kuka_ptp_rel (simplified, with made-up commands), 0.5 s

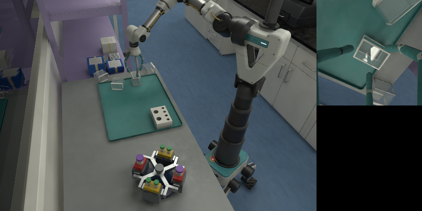R joints 35 107 -71 104 96 -53 112, 265 -695 101, 0 0 -100, -41 -91 0, 76, tips 0 -45 199, 38 22 200, -38 22 199. Torso joints 445. Base. Camera 1093 471 1054, -50 -56 -66, -75 66 1

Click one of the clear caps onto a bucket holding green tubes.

PTP_REL {A1 -1.22, A2 -2.27, A3 -1.40, A4 -1.67, A5 -1.07, A6 2.42, A7 0.83}
GRIP(76.3)
